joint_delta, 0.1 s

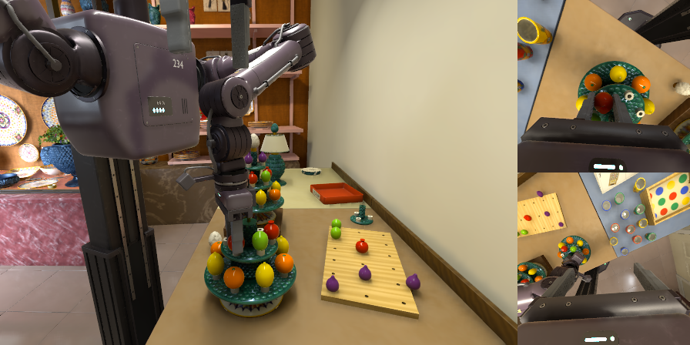R joints -13 146 45 113 -79 56 148, 393 -206 1352, 0 0 -100, 0 -100 0, 110. L joints 103 -2 -113 109 -64 5 64, 319 -59 1021, 0 0 -100, -71 71 0, 32. Torso joints 869. Base. Camera 562 -474 1290, -39 89 -25, 92 40 -2

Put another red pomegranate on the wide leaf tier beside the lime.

R500501499499500500499500 L499499498499501500499515 B500500500
